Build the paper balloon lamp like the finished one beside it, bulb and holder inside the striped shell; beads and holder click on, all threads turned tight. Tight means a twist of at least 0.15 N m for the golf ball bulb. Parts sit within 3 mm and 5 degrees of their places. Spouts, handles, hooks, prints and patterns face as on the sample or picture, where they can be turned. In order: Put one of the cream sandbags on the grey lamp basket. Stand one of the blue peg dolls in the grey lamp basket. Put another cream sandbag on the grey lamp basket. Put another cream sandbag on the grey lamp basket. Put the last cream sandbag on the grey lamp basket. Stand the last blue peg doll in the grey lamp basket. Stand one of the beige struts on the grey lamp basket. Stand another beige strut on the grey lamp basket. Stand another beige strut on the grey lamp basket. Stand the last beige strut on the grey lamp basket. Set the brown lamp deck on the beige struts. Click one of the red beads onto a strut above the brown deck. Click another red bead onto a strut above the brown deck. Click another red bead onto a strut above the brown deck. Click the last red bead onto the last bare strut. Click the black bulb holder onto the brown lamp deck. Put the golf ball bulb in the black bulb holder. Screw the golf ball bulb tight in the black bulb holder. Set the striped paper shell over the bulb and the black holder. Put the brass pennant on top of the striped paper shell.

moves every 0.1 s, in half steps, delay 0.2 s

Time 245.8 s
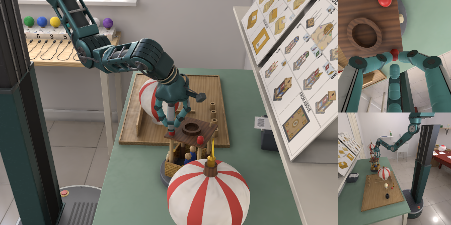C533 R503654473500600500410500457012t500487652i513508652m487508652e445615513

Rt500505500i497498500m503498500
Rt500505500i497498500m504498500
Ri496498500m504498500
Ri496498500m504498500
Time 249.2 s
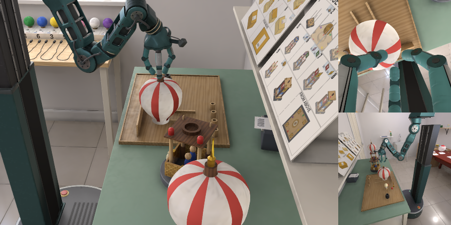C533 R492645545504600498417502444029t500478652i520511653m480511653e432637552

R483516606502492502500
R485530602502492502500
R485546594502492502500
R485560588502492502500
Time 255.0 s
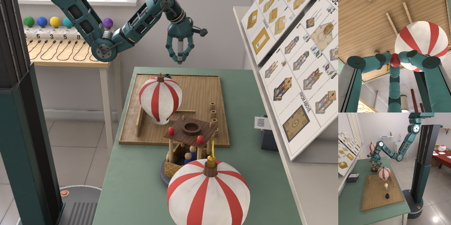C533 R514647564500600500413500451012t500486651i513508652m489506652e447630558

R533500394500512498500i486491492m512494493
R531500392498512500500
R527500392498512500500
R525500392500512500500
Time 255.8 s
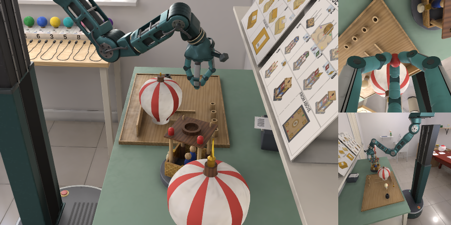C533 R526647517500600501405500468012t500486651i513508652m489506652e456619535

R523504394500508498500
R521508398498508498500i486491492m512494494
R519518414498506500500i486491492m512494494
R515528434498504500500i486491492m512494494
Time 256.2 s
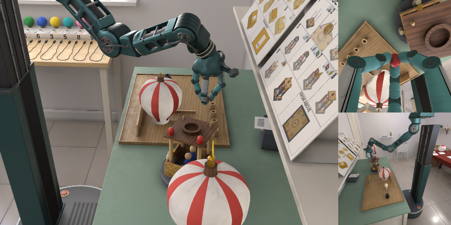C533 R531647496500600501404500474012t500486651i513508652m489506652e460611526

R508534464i486491492m513494493
R504532488i486491492m513494493
R500518498i486491492m513494493
R500506500i486491492m513494493
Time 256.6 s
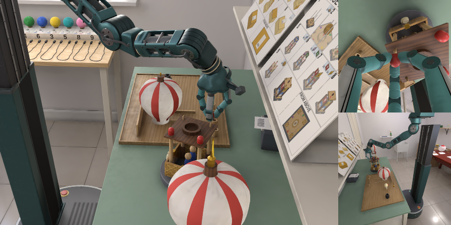C533 R533654484499600501403500476012t500486651i513508652m489507652e463602518

Ri486491492m513494493
Ri486491492m513494493
Ri486491492m513494493
R500504502i486491492m513494493
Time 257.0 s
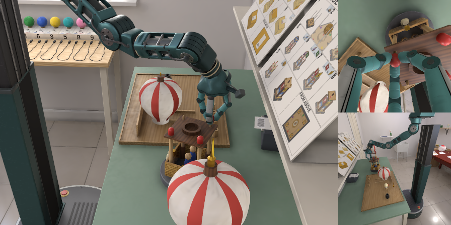C533 R533655484500600500403500476012t500486651i513508652m489507652e462602518

R500508502i486491492m513494493
R500510502i486491492m513494493
R500508500i486491492m513494493
R500508500i486491492m513494493
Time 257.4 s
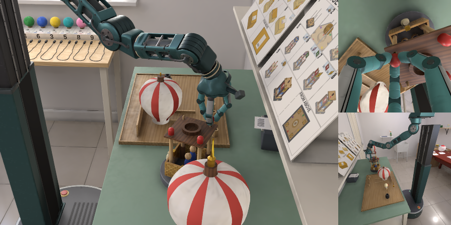C533 R533656484500600500403500476012t500486651i513508652m489507652e462602518

R500508500i486491492m513494493
R500510500i486491492m513494493
R500510500i486491492m513494493
Ri486491492m513494493
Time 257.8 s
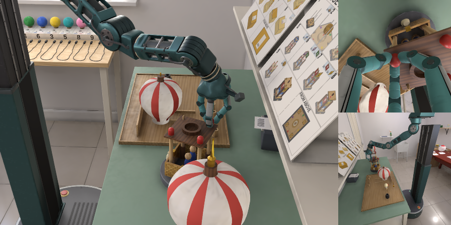C533 R533658484500600500403500476012t500486651i513508652m489507652e462603518

Ri486491492m513495493
Ri486491492m513495493
Ri486491492m513495493
R500502500t501512494i482488488m518492490
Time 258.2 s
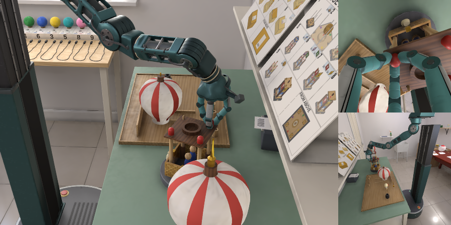C533 R533659484500600500403500476012t500486651i513508652m489507652e462603518

R500504500t501524485i469481474m531484475
R500508500t501535474i458475455m542477456
R500514500t501535474i458475455m542477456
R500518500t501534474i458475454m541478457
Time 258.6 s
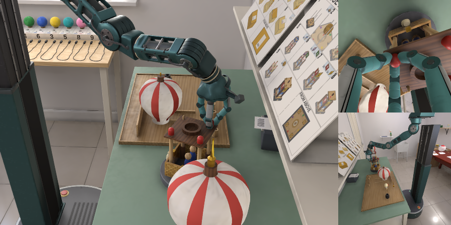C533 R533659484500600500403500476010t500487651i513507651m490506651e462602518

R500522500t501533475i457474454m541478458
R500524502t501533475i458475455m541478458
R498524502t501533475i458475455m541478458
Rt501533475i458475455m541478458
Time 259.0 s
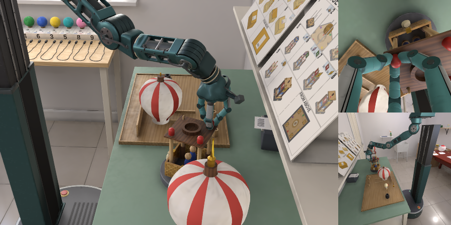C533 R534660484501600500403501476009t500488650i513508651m490506651e463602518

Rt501533475i458475455m541478458
R498524502t501532475i458475455m541478458
R498522502t500533474i458476456m540477456
R498512502
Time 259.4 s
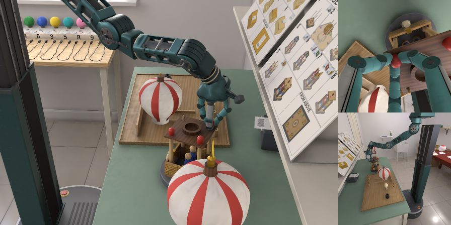C533 R534660484501600499403501476009t500488650i513508651m490506651e463602518

R498502502t500526483i465480471m534481470
R500500500502502502500t500510495i486492492m513492492
R500500500t500499500i499500500m500500501
Rt500499500i500500499m499500500
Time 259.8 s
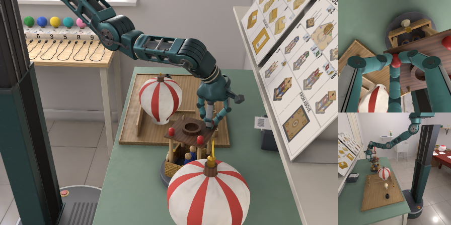C533 R534659484500600500403500477010t500488650i514508652m490506651e462602518

Rt500499499i501500499m499501499
Rt500499499i501501499m499501499
Rt500498499m499501499
hold
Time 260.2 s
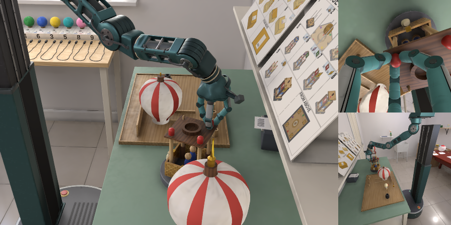C533 R533659484500600500403500477015t500485650i516509651m488507651e462602518

R500498500
R498488500t500501500
R500476500t500499502i501501501m496502501
R500474500t500497502
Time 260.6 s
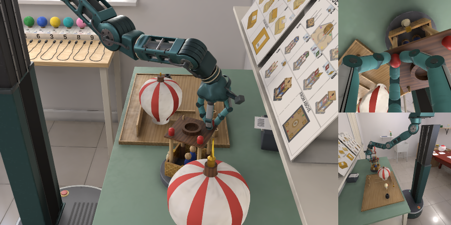C533 R533659484500600500403500477017t500483650i516509651m487508651e462602518

R500478500m496502501
R500488498t500497501i501501501
Rm498501501
hold
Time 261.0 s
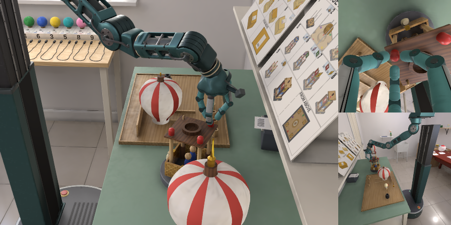C533 R533654484500600500403500477022t500481652i517510652m483510652e462602518

Rt500502501i498499500m501499501
Rt500504500i495497500m504498500
Rt500505500
Rt500505500i495497500m505497500
Rt500505500i495497500m504497500
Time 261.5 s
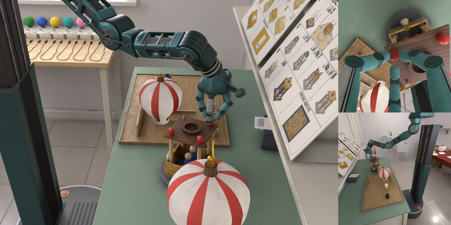C533 R533654484500600500403500477019t500482652i515509653m484509653e463602518

Rt500505500i495497500m504497500
Rt500505500i495497500m505497500
Rt500505500i495497500m505497500
Rt500505500i495497500m505497500
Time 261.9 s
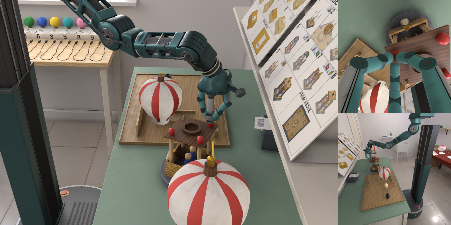C533 R533654484500600500403500477005t500489652i509505653m490506653e463602518

Rt500505500m505497500
Rt500504498i494496496m506497497
R500504502t500505497i493496496m506496496
R500510502t500507496i490494494m509495494
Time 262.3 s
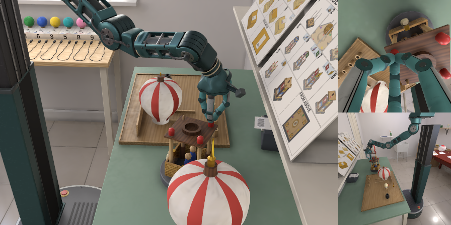C533 R533654484500600500403500477000t500492654i507504654m493504654e463602518

R500516500t500508496i489494494m510494494
R498520500t500509496i488493493m511494494
R498526502t500509495i487493492m512493493
R500532502t500510495i486492491m513492492
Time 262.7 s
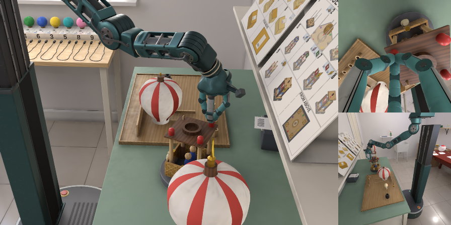C533 R533654484501600500403501477000t500492653i507504653m493504653e463602518

Rt500511494i485491490m514492491
R498530502t500512494i484491490m515491490
Rt500513493i483490489m516490489
Rt500514493i482489488m518490489
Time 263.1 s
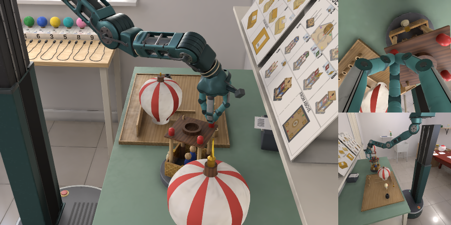C533 R534655484501600500403501477000t500492653i507504653m493504653e463601518

R498526502t500515492i481489487m519489488
R498512502t500515491i480488486m520489487
R498492504502498502500t500516491i479488485m521488486
R492466520500494500500t500517490i478487484m521488484
R484444544500490500500m520488485
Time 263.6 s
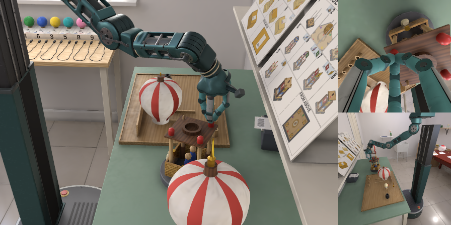C533 R533654484500600500403500477000t500493652i506503653m494504653e462602518

R469454574500482500500t500509494i486492490m513493490
R459474594500476498500t500495499i502501497m498501497
R457492602498472498500t500485500i513507499m488507499
R461500602498468496500t500485501i514508500m487508501
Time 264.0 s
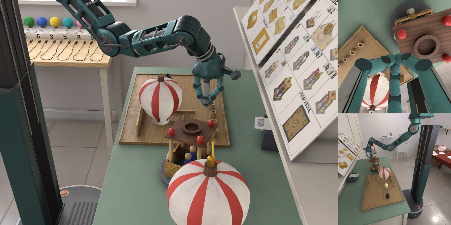C533 R529646495501600500406501467000t500493652i506503653m494504652e460609522

R461502602498466494500
R459502602498464492500
R457500602496460490500
R457500604494458488500
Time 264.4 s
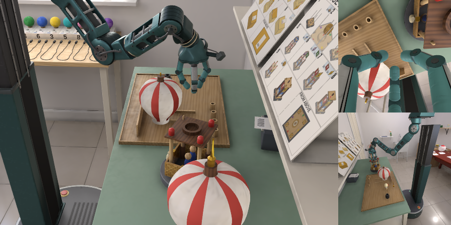C533 R519645520507600498418505443027t500478653i519511652m481511653e450624536

R457500604494458486500
R459502602494458486500
R459502602494456486500
R459502602494454484500
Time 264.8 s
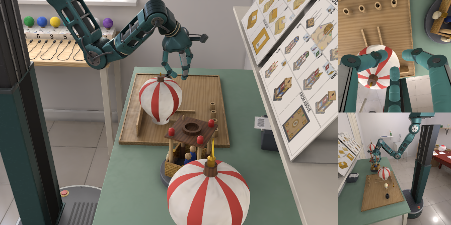C533 R510645542519598496440508420029t500477653i520512652m480511653e441632547

R459502600494456484500
R457500600496456484500
R459500600496456486500
R459504600496458490500
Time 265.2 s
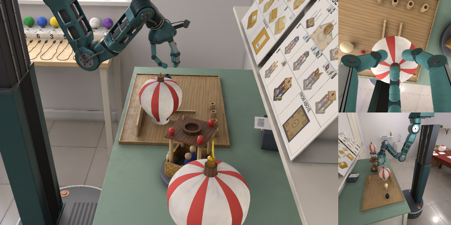C533 R501645564532595500471510405029t500477653i520512652m480511653e431638555

R461520596496458496500
R465538588494460500500
R475566566492462506500
R486588542488464512500
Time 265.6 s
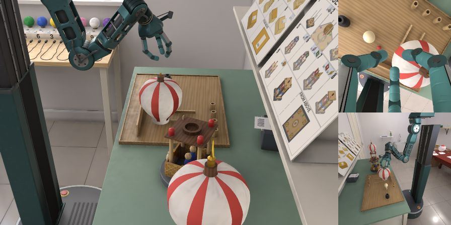C533 R493649585535593506502506400029t500477653i520512652m480511653e423640561

R494600520486466518500
R500604506486468520500
R504604502488472520500
R502602500488476520500
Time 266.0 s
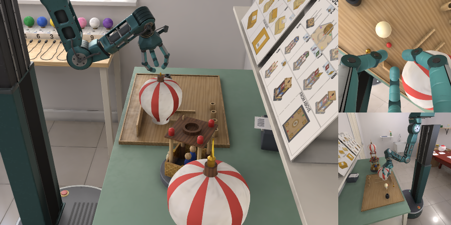C533 R490670591522597504528497404029t500477653i520512652m480511653e423640563

R502588500492480514500
R500572500494486508500
R500552500498492504500
R500536500
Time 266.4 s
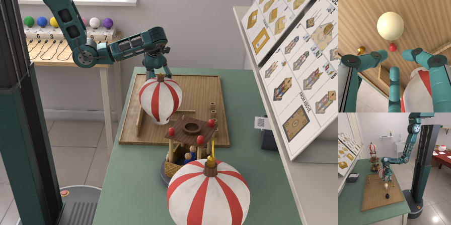C533 R491688591512599500542495409029t500477653i520512652m480511653e426639564

R500518500
hold
R500500500
hold
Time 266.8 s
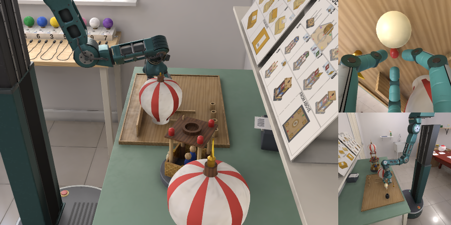C533 R491695591511599500544495410029t500477653i520512652m480511653e427639564

R500502500t500501500i498499500m501499500
R500516498t500504499i496498499m505497498
R502530498t500501500i499499500m501499500
R502532500
R502526500
R500514500
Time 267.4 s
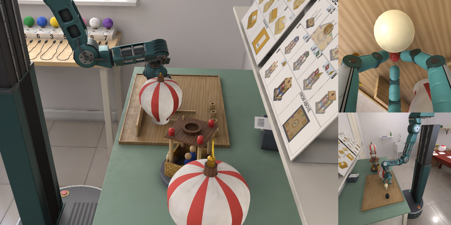C533 R491700591510599500544495410024t500479652i518510652m483510652e427639564

hold
R500500500
Rt500505500i496498500m505497500
hold
Rt500505500
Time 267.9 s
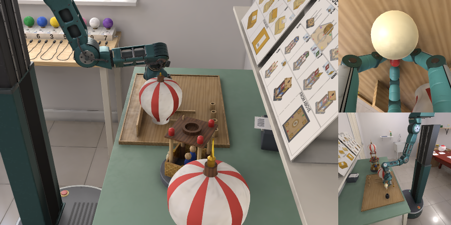C533 R491702591511599500544495410024t500480653i518510652m482510653e428639564

Rt500505500i496498500m505497500
Rt500505500i496498500m505497500
Rt500501499i499500499m502499499
Rt500504497i494497497m507496496
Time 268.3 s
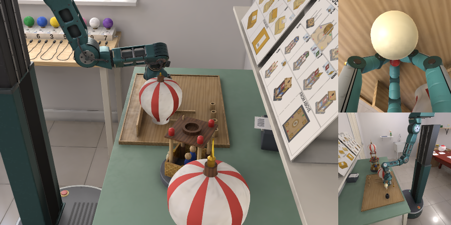C533 R491702591511599500544495410015t500485653i515508653m487507654e428639564

Rt500509495i489494493m512493492
Rt500511494i487492492m514492491
Ri487493493
Rt500510495i488493494
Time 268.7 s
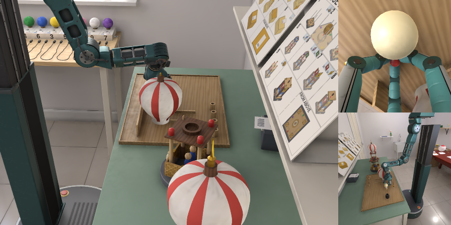C533 R491702591511599500544495410012t500486652i513508651m488507652e428639564

hold
hold
R500482500
R500462500
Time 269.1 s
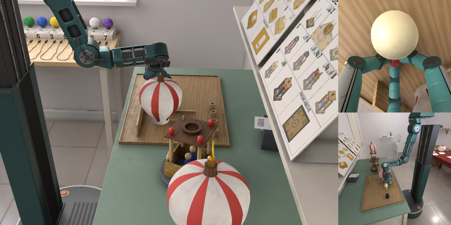C533 R491702591511599500544495410012t500486652i513508651m488507652e428639564

R500436500500506496500
R500414500504512490500
R498400500508516484500
R496396498510518478500
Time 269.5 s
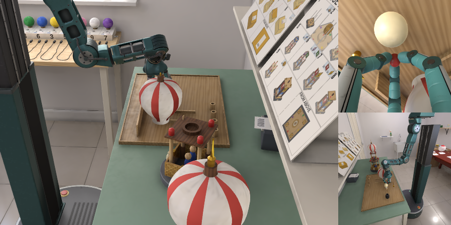C533 R491689591514599501540495408012t500486652i513508651m488507652e425639563

R496396498512520476500
R498398498514522476500
R502398490514524478500
R506400476512526482500
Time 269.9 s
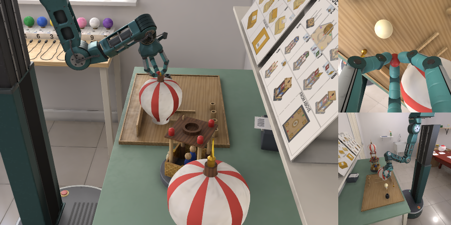C533 R491669590529596505527497404012t500486652i513508651m488507652e420641562

R512416452508528488500
R519438426502528494500
R523466408500530498500
R525486400500532500500
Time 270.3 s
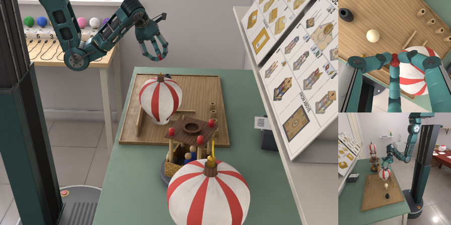C533 R493648580541591504505502400012t500486652i513508651m488507652e422640560

R523496396498532502500
R523500396498530500500
R525500396498530500500
R525500396498530500500
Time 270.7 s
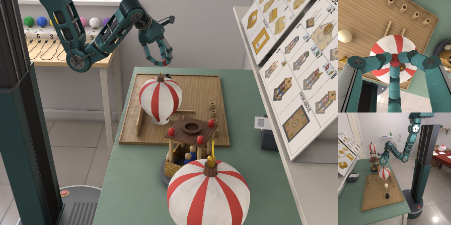C533 R498646558541591495482502402012t500486652i513508651m488507652e425639555

R525500396498530502500
R525500398500530506500
R525498398502528510500
R525498396502528512500
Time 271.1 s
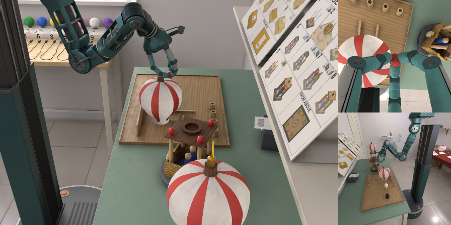C533 R504646535537592486461502408012t500486652i513508651m488507652e430637547

R527500396504526518500
R527500400508522522500
R525502404510520524500
R523506408510518524500
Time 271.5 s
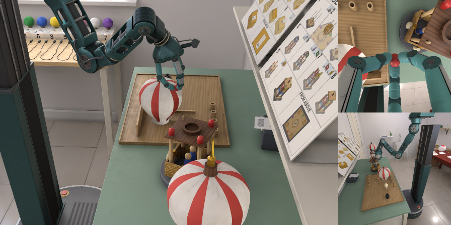C533 R508646515523596484445499416012t500486652i513508651m488507652e439632539

R519518424510514520500
R513530444508510514500
R506534468
R502530488
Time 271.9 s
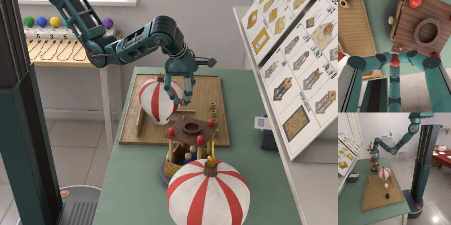C533 R512649497505599490436496423012t500486652i513508651m488507652e449620526

R500518500
hold
hold
hold
